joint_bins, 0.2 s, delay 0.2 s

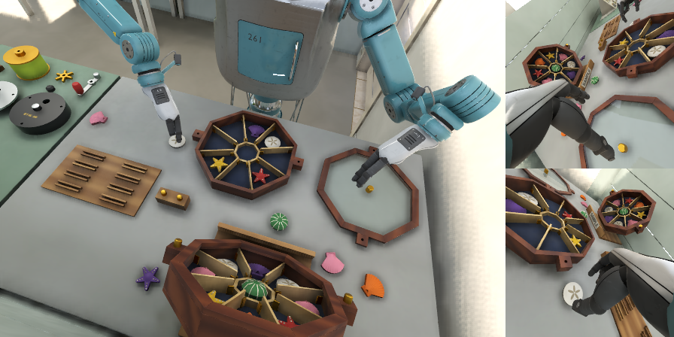R joints 108 62 -114 125 63 -40 33, 462 -192 59, 0 0 -100, 75 66 0, 38, tips 15 10 124, 15 83 125, 6 43 74. L joints 37 40 10 108 69 -105 -26, 480 354 132, 0 0 -100, -71 71 0, 96, tips 15 12 123, 21 -106 124, 4 -106 125. Torso joints 249. Base. Camera 885 115 629, -54 -8 -84, -26 96 7

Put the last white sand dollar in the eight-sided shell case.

129 125 116 125 117 137 136 100 128 128 128 128 128 128 128 128 128 130 129 128 129 129 127 129 255 128 128 128 128 128 128 128 128 128 126 128 128 128
